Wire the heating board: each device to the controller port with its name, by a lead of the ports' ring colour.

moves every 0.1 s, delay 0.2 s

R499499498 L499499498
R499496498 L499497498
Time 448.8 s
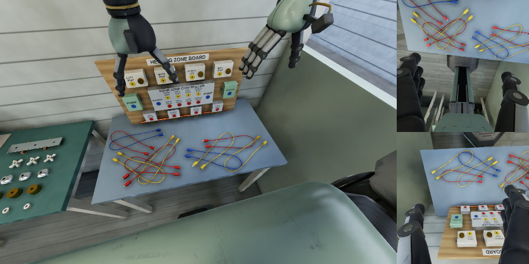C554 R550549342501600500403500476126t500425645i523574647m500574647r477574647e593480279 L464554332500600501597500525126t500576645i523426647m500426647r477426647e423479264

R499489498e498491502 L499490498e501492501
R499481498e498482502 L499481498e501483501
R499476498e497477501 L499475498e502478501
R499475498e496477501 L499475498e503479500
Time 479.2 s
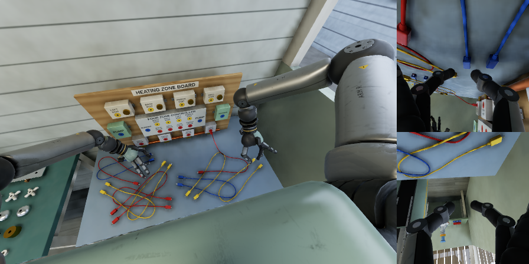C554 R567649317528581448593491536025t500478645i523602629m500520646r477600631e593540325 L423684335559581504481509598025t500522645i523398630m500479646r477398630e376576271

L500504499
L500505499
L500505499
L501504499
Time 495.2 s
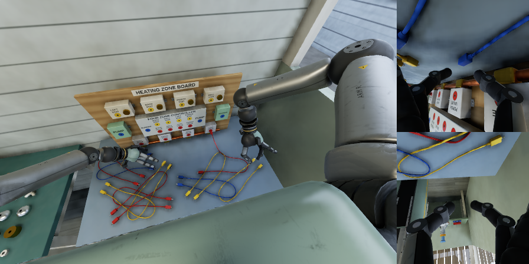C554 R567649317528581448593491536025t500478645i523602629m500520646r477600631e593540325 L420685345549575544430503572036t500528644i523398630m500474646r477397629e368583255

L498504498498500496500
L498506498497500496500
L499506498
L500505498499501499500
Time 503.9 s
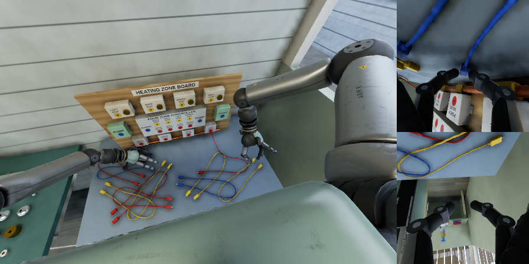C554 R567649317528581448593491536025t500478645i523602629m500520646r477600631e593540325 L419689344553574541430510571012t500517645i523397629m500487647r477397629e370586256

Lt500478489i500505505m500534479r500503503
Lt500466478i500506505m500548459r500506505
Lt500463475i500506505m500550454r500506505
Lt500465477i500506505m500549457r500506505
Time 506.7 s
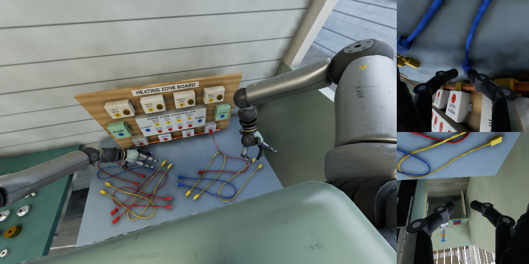C554 R567649317528581448593491536025t500478645i523602629m500520646r477600631e593540325 L419688344553574541430511571023t500521645i523398630m500480646r477400631e370585256

L501500499t500499500
L501501498501500501500t500496499
L501500497t500495499r500496497
L500495498
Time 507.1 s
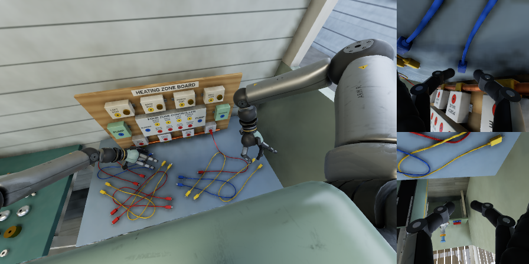C554 R567649317528581448593491536025t500478645i523602629m500520646r477600631e593540325 L419688344553574541430511571029t500525646i523397629m500479646r477400631e370585256

L500490499r500498498
L500488499
L500490499
hold
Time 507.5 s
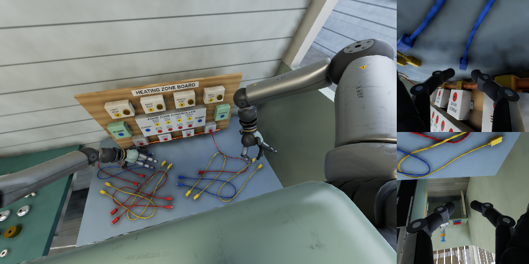C554 R567649317528581448593491536025t500478645i523602629m500520646r477600631e593540325 L419686344553574541430510571026t500523645i523397629m500479646r477397629e369584255

L500498499500501500500
L501499499
hold
hold
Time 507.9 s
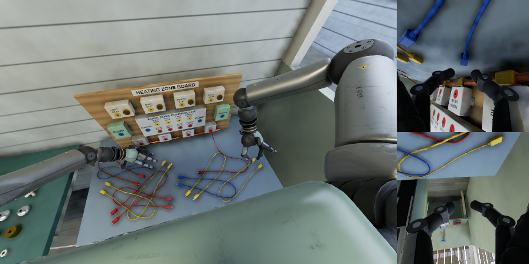C554 R567649317528581448593491536025t500478645i523602629m500520646r477600631e593540325 L419684344553574541431510571026t500522645i523397629m500479646r477397629e368583254

Lt500502500m500499500
L501501499t500505500m500495500
L502503499t500505500
L502504498
L501504498
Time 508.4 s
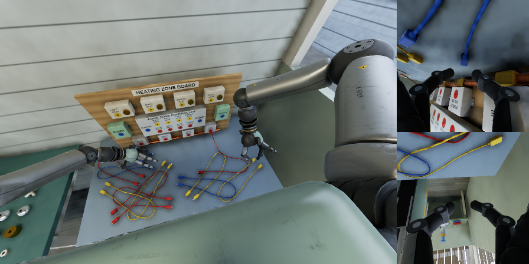C554 R567649317528581448593491536025t500478645i523602629m500520646r477600631e593540325 L420685344553574541431510572032t500526645i523397629m500476646r477397629e368583255

L500504499
L500504499
L501505499
L501505499
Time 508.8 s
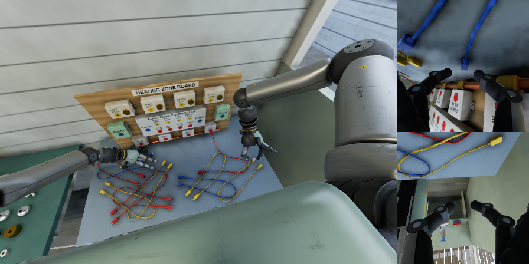C554 R567649317528581448593491536025t500478645i523602629m500520646r477600631e593540325 L420687344553574541431510572035t500527645i523397629m500474646r477397629e369585255

L500504499
L500503499
L501504499
L501504499
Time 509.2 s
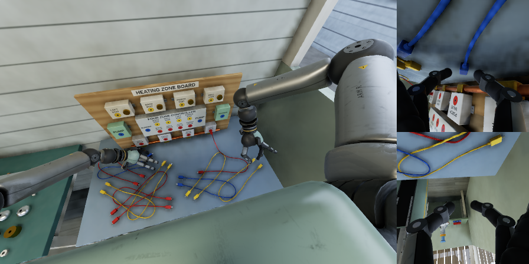C554 R567649317528581448593491536025t500478645i523602629m500520646r477600631e593540325 L420689344553574541431510572035t500527645i523397629m500474646r477397629e370586255

L501499498t500501500
hold
hold
hold
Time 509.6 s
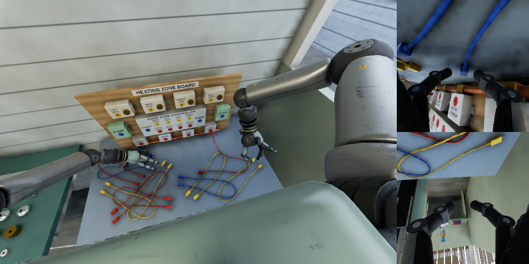C554 R567649317528581448593491536025t500478645i523602629m500520646r477600631e592540325 L420689344553574541431510572035t500527645i523397629m500474646r477397629e370586256

L500499499
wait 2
Lt500501500
L501498499t500498500m500502500
Lt500496500m500504500
Lm500504500
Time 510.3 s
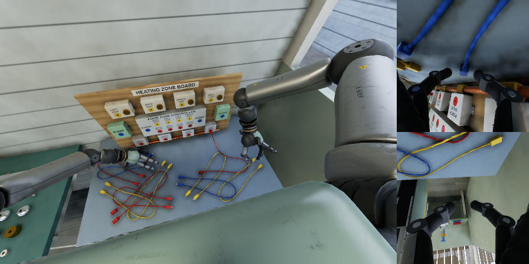C554 R567649317528581448593491536025t500478645i523602629m500520646r477600631e593540325 L420689343553574541431510572035t500527645i523397629m500474646r477397629e370586256

L500499499t500496500m500504500
Lt500496500m500504500
Lt500496500m500504500
Lt500496500m500504500
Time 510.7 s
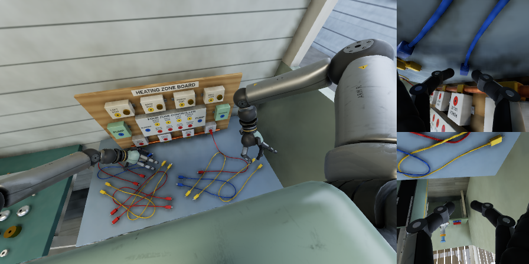C554 R567649317528581448593491536025t500478645i523602629m500520646r477600631e593540325 L420689343553574541431510572026t500523645i523397629m500479646r477397629e370586255

Lt500496500m500504500
Lt500496500m500504500
Lt500496500m500504500
Lt500496500m500504500
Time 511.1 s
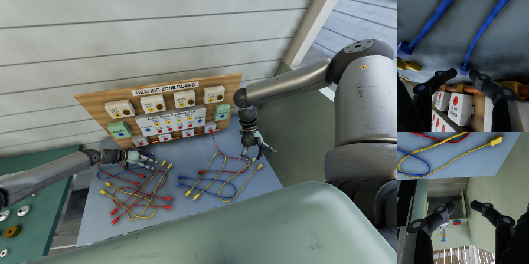C554 R567649317528581448593491536025t500478645i523602629m500520646r477600631e593540325 L420689343553574541431510572017t500518645i523397629m500484646r477397629e370586255

Lt500496500m500504500
Lt500496500m500505500
Lt500489495i500502502m500518492r500502502
Lt500475486i500505505m500537475r500506505
Lt500464475i500506505m500549456
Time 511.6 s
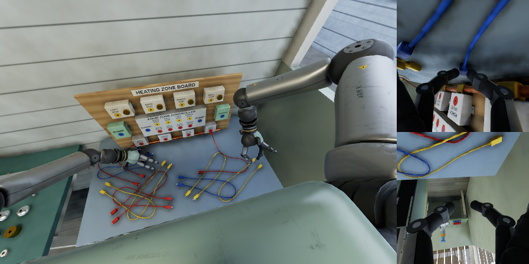C554 R567649317528581448593491536025t500478645i523602629m500520646r477600631e593540325 L420689343553574541431510572011t500515645i523397629m500487647r477397629e370586255

Li500506505m500549457r500506505
Lt500469479i500506505m500548457r500506505
Li500506505r500506505
Lt500475483i500507505r500507505
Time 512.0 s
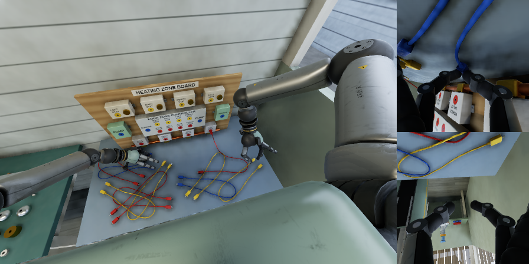C554 R567649317528581448593491536025t500478645i523602629m500520646r477600631e592540326 L420688344553574541431510572000t500505639i523404634m500490646r477404634e369586256

Lm500549455
hold
Lr500502501
Li500504503r500502501
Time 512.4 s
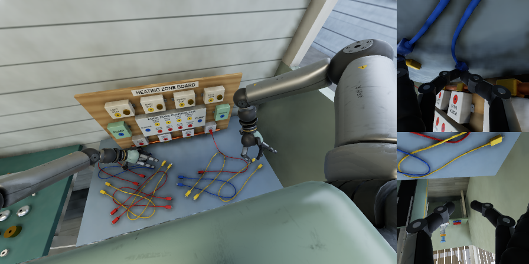C554 R567649317528581448593491536025t500478645i523602629m500520646r477600631e592540326 L420688344553574541431510572000t500504639i523408638m500490646r477411640e369586256

Lt500476484i500503502m500548457
L501502498t500485492i500499499m500537472r500496498
L501500498t500504502i500496497m500511493r500489492
L501498498t500516506i500490492m500492500r500486490
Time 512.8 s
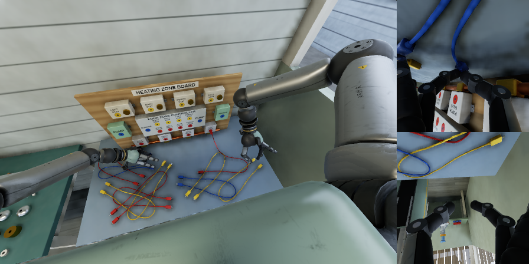C554 R567649317528581448593491536025t500478645i523602629m500520646r477600631e592540326 L420688344553574541431510571000t500504639i523409638m500490646r477413641e369586256

L500495498t500518506m500488501r500489491
L499492499t500518505m500485503r500493494
L500491499t500511502m500493501
L501494499t500503500i500496497
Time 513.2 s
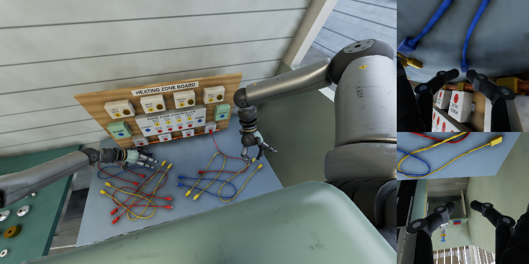C554 R567649317528581448593491536025t500478645i523602629m500520646r477600631e593540325 L420686343553574541431510571021t500520645i523401632m500481646r477399630e369584255

hold
Lt500498499
hold
L500499499500501500500t500501500m500499500
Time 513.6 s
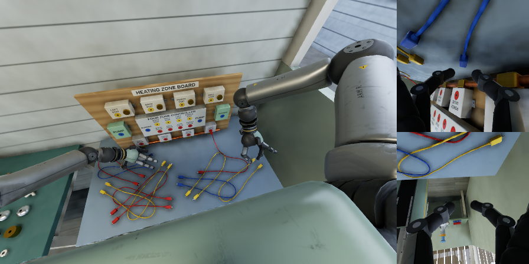C554 R567649317528581448593491536025t500478645i523602629m500520646r477600631e593540325 L420685343553574541431510572026t500523645i523398630m500479646r477398629e368584254

L499500498499505503500t500501500
L499501498499508506500
L500501498499510507500
L500502497498510507500
L500502498499510507500
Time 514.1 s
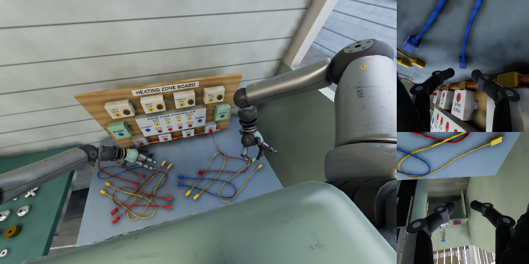C554 R567649317528581448593491536025t500478645i523602629m500520646r477600631e593540325 L419686343552578536436507577027t500524645i523397629m500478647r477398629e369582258

L500503498499509507500
L501504499
L500504498499502502500
L500504498
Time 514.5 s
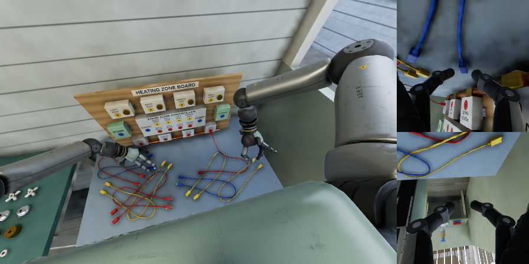C554 R567649317528581448593491536025t500478645i523602629m500520646r477600631e593540325 L419687342549583528446503584028t500524645i523397629m500478647r477398629e371580262

L500504500
L501505499
L500504499
L500499499
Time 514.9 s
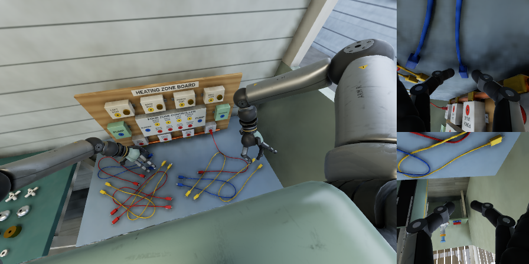C554 R567649317528581448593491536025t500478645i523602629m500520646r477600631e593540325 L419689342548584526448503585028t500524645i523397629m500478647r477398629e372581264

hold
hold
hold
hold
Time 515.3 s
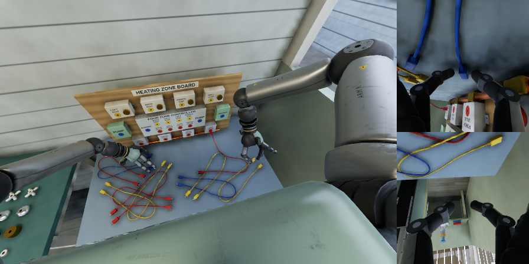C554 R567649317528581448593491536025t500478645i523602629m500520646r477600631e592540325 L419689342548584526448503585027t500523645i523397629m500478647r477398629e373581264

hold
L501499498501500500500
Lt500499500m500502500
Lt500496500m500505500
hold
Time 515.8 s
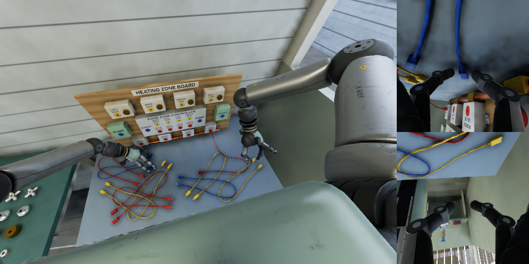C554 R567649317528581448593491536025t500478645i523602629m500520646r477600631e593540325 L419689342548584527448503585027t500523645i523397629m500479646r477398629e372581263

Lt500496500m500505500
Lt500496500m500505500
Lt500496500m500505500
Lt500496500m500505500
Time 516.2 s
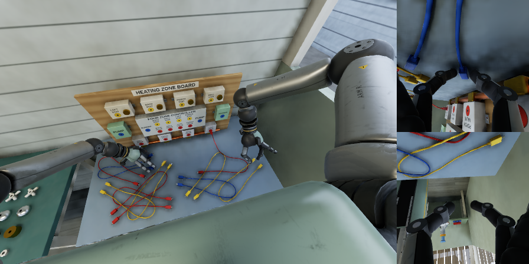C554 R567649317528581448593491536025t500478645i523602629m500520646r477600631e593540325 L419689342548583527448503585018t500520645i523397629m500484647r477398629e372581263

Lt500496500m500505500
Lt500494498i500501501m500510496r500501501
Lt500479490i500505504m500531481r500505504
L500499499t500467479i500506505m500546462r500506505
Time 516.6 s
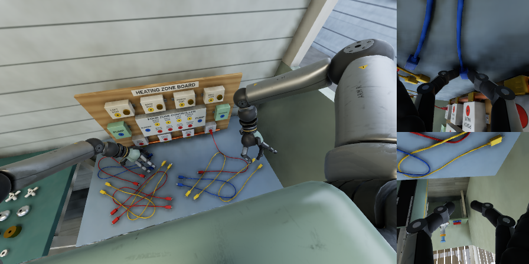C554 R567649317528581448593491536025t500478645i523602629m500520646r477600631e593540325 L420689342548583527448503585011t500517645i523397629m500488647r477398629e372581263

Lt500463475i500506505m500549457r500506505
Li500506505r500506505
Li500506505r500506505
Lt500465477i500507505r500507505
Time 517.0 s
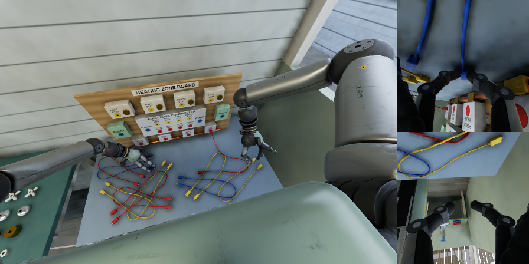C554 R567649317528581448593491536025t500478645i523602629m500520646r477600631e593540325 L420689342548583527448503585006t500514643i523404635m500490645r477404635e372581263

Li500507504r500507504
hold
Li500505503r500505503
Li500507504r500507504
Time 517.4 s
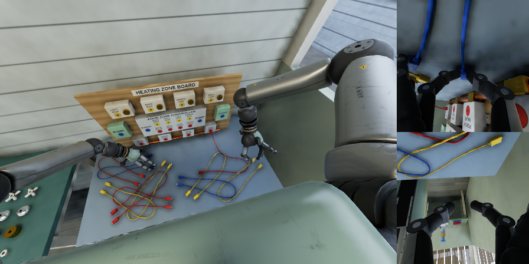C554 R567649317528581448593491536025t500478645i523602629m500520646r477600631e593540325 L419689342548583527448503585006t500514643i523412640m500490645r477412640e372581263

hold
hold
hold
L500492499
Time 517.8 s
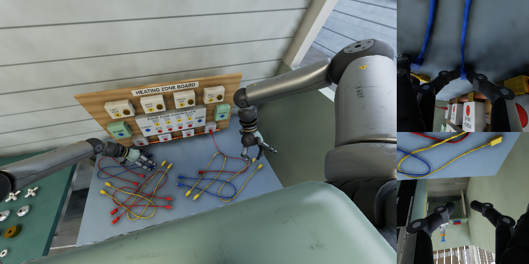C554 R567649317528581448593491536025t500478645i523602629m500520646r477600631e593540325 L419689342548583527448503585006t500514643i523415642m500490645r477419644e372581263

L499482498501499500500
L498466496500494500500i500503502r500501500
L495454492499489499500
L491449487498481498500
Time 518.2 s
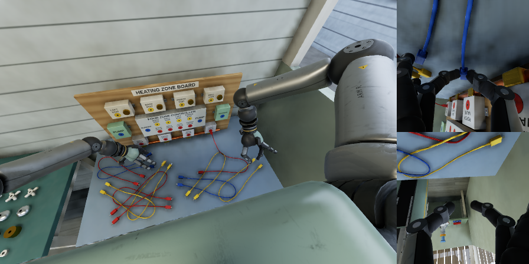C554 R567649317528581448593491536025t500478645i523602629m500520646r477600631e593540325 L419682341547584528445503583006t500514643i523419644m500490645r477420644e369577260

L488451482498474497500i500500499r500502501
L485455480498469496500
L483461480498466495500
L482469481498465495500i500502501e489485464
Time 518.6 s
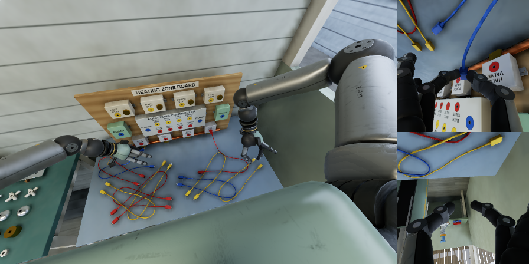C554 R567649317528581448593491536025t500478645i523602629m500520646r477600631e593540325 L414661335537583542418507557006t500514643i523420644m500490645r477422645e359569242

L481474484499464494500e493486471
L481480491500466494500
L482487497500469495500
L486494505500480497500
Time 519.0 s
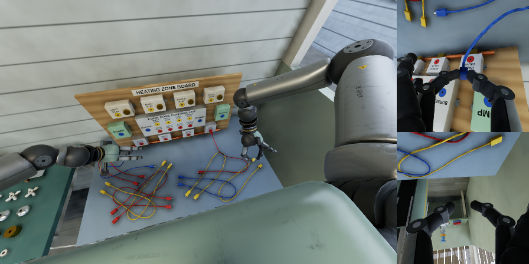C554 R567649317528581448593491536025t500478645i523602629m500520646r477600631e593540326 L405649329518581556402516508006t500514643i523422645m500490645r477422645e355563228

L491498511500492499500
L496500509
hold
hold
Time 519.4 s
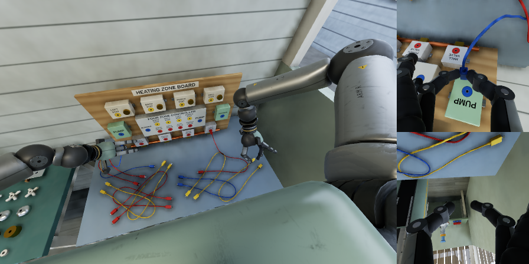C554 R567649317528581448593491536025t500478645i523602629m500520646r477600631e593540325 L400648332509580559402519490006t500514643i523422645m500490645r477422645e355563229

hold
hold
L498496505500499500500
L494492511
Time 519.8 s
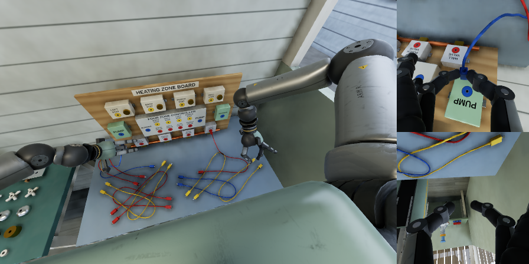C554 R567649317528581448593491536025t500478645i523602629m500520646r477600631e593540326 L400648333509580559402518490006t500514643i523422645m500490645r477422645e355563229

L493490516499499500500
L493491517499498499500
L495493516
L496497512
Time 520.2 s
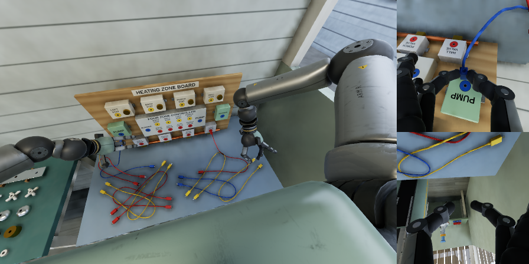C554 R567649317528581448593491536025t500478645i523602629m500520646r477600631e593540325 L397644339509581558403519488006t500514643i523422645m500490645r477422645e356563233

L497497510
L499498506
L500499505
L499499505
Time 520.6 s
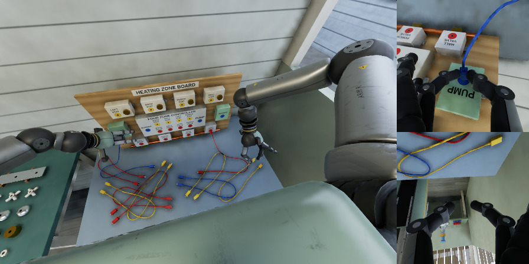C554 R567649317528581448593491536025t500478645i523602629m500520646r477600631e593540325 L395644343509581558403519488006t500514643i523422645m500490645r477422645e356563236

L499499505
L499499506
L498500508
L498500509
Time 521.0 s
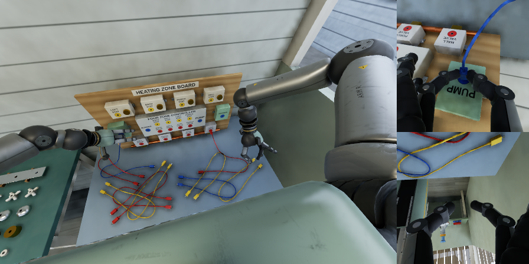C554 R567649317528581448593491536025t500478645i523602629m500520646r477600631e593540326 L395644346509581558403519488006t500514643i523422645m500490645r477422645e357564239

hold
L499500505
hold
hold
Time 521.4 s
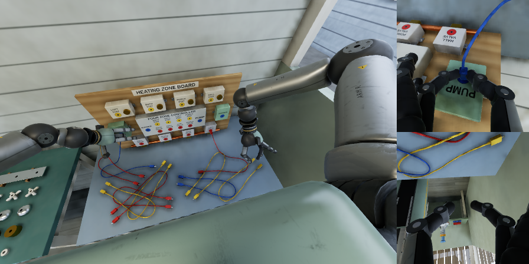C554 R567649317528581448593491536025t500478645i523602629m500520646r477600631e592540326 L395644347509581558403519488006t500514643i523422645m500489645r477422645e357564241

L500499501
L500499498
L501498497
L501498495
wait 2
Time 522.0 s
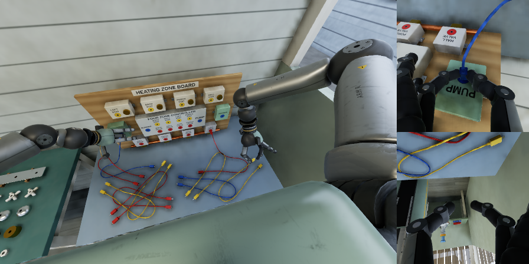C554 R567649317528581448593491536025t500478645i523602629m500520646r477600631e593540325 L395644346509581558403519488006t500514643i523422645m500490645r477422645e357564238

L501498497t500473484m500541471
L501499498t500490496m500516493
Lt500501500m500501500
Lm500499500
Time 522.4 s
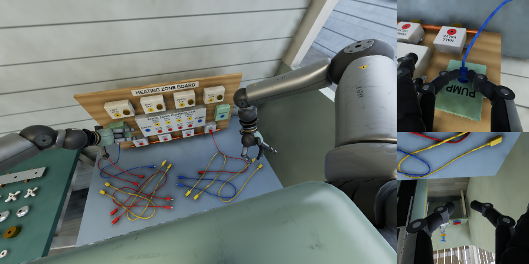C554 R567649317528581448593491536025t500478645i523602629m500520646r477600631e593540325 L395644346509581558403519488007t500514643i523422645m500489645r477422645e357564238

hold
Lt500500499m500500499
Lt500502499m500499499
Lt500506500i500492496m500494499r500492496
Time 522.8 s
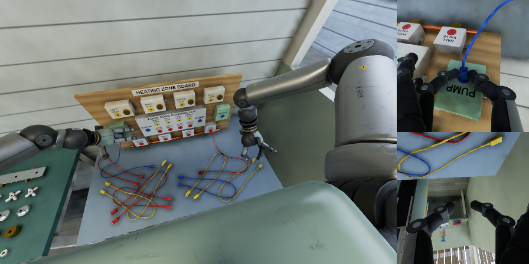C554 R567649317528581448593491536025t500478645i523602629m500520646r477600631e593540325 L395644346509581558403519488012t500516644i523422645m500487646r477422645e357564238

Lt500507501i500486492m500493500r500486492
L501498498t500505502i500483490m500494501r500483489
L502494493t500502501i500487491m500497501r500487491
L503490485500501500500t500500501i500489492r500489492
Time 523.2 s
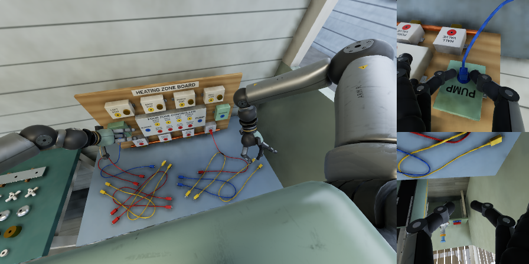C554 R567649317528581448593491536025t500478645i523602629m500520646r477600631e593540325 L395644346509581558403519488022t500521644i523413640m500481646r477413641e357564238

L504487472500508501500i500492494r500492494
L506486462500516501500
L505489460500527501500i500498498r500497497
L503494462500536501500
